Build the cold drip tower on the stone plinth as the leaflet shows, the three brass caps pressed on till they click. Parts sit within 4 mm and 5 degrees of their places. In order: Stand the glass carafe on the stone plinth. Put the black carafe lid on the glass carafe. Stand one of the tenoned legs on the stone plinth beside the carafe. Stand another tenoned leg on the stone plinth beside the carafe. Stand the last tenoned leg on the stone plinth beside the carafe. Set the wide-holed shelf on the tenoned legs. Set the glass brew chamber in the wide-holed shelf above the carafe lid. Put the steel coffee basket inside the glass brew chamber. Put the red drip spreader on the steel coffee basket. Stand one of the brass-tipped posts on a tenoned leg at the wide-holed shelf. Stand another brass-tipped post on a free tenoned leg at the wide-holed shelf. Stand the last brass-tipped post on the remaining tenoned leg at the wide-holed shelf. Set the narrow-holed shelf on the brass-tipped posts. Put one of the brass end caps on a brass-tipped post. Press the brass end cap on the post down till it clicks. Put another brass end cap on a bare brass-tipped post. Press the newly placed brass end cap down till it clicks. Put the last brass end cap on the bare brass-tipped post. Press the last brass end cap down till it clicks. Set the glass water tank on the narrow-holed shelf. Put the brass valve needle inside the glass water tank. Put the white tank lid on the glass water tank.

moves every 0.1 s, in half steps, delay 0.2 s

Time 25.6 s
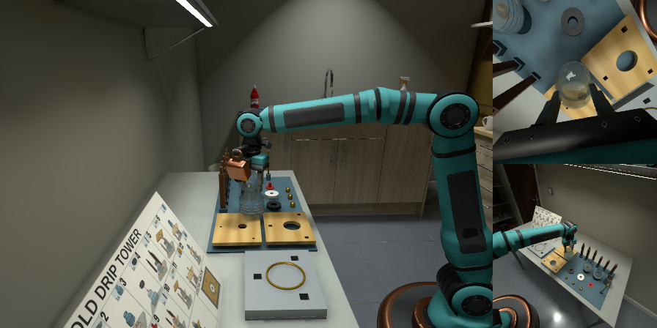C520 R503607487500600500586501450053

R537496361
R538496360
R538496359
R538496360
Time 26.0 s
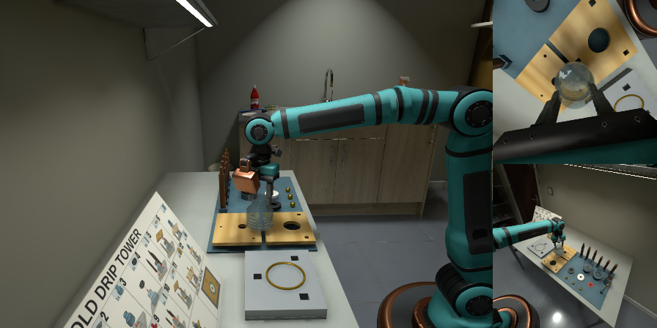C520 R509607463500600500586501450053

R538496362
R538496362
R537496365
R535498373
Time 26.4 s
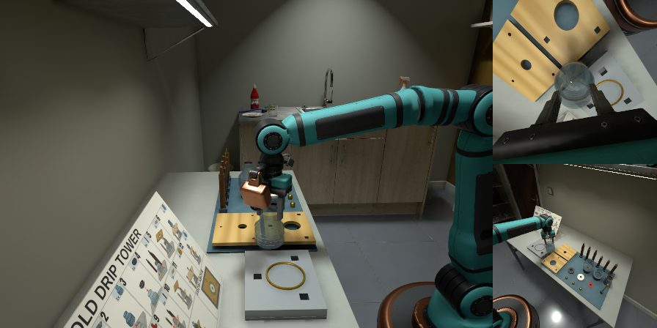C520 R515607440499600500586501450053

R531500390
R523508420
R515516450
R508514477
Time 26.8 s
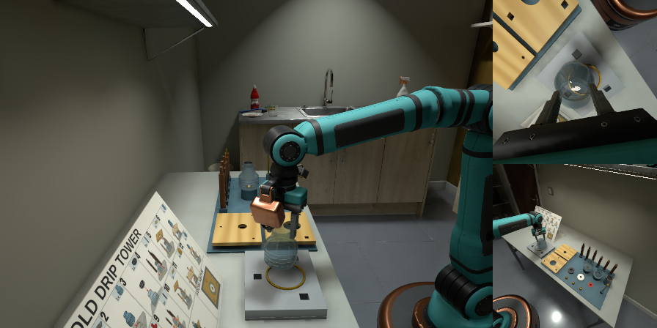C520 R521607418499600500586501450053

hold
hold
hold
hold
